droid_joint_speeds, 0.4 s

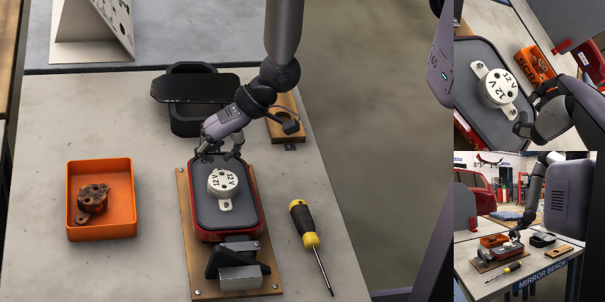R joints 123 5 14 121 14 39 -22, 460 -74 77, 5 1 -100, 99 13 5, 9, tips 15 24 91, 15 54 91, 5 36 62, -8 34 55. Torso joints 810. Base. Camera 665 871 969, -17 -73 -67, -98 18 6

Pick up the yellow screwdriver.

[0.01, 0.01, 0.00, 0.01, -0.01, 0.00, 0.00, 0.90, 0.000, 0.000, 0.000, 0.000, 0.000, 0.000, 0.000, 0.000, 0.000, 0.000, 0.000, 0.000, 0.000, 0.000, 0.000, 0.000]
